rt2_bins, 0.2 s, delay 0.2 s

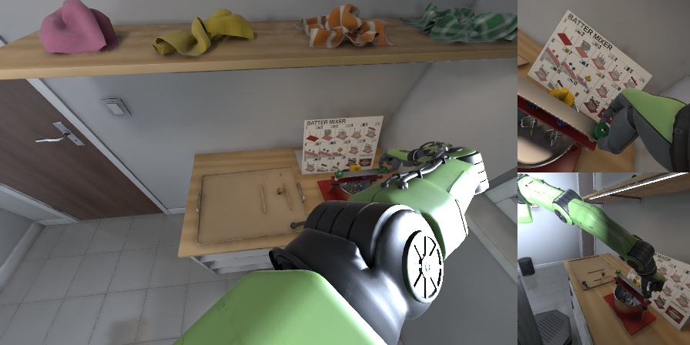R 106 -799 191, 0 0 -100, 82 -58 0, 11, tips 8 27 124, 18 63 125, 6 44 70, -10 41 61. Base. Head -41 53. Camera 107 -50 802, 46 -40 -80, -65 -76 0

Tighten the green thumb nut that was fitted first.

0 128 128 128 128 128 128 202 126 126 128 130 130 128 128 128 128 128 128 128 128 128 128 128 128
